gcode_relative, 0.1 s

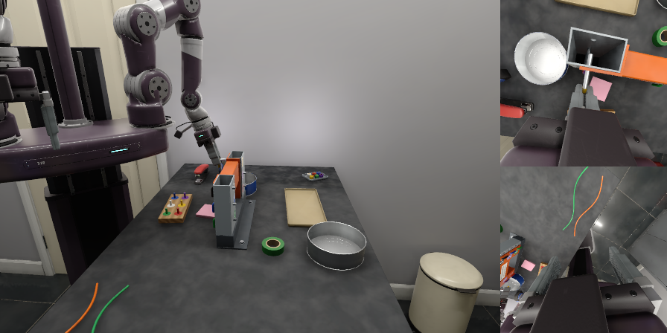R 331 -111 369, 0 0 -100, 0 -100 0, 94. L 72 389 168, 21 25 -95, 76 -65 0, 7. Base. Camera 927 -55 501, -77 53 -35, 57 82 -1

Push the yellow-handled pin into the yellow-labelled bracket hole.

T2 G91 G1 X0.0 Y0.0 Z0.0 A0.0 B0.0 C0.0 S32.5
